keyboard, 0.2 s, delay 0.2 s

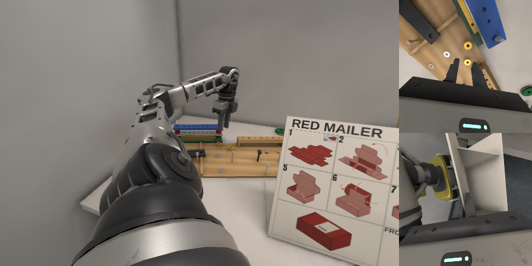R 224 232 -140, -54 81 20, 83 49 25, 3. L 105 286 579, -1 100 0, 72 0 70, 29. Base. Head 74 29. Camera 406, 0 48 88, 100 0 0

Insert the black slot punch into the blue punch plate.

R> x3 L> d20 f3 s15 e8
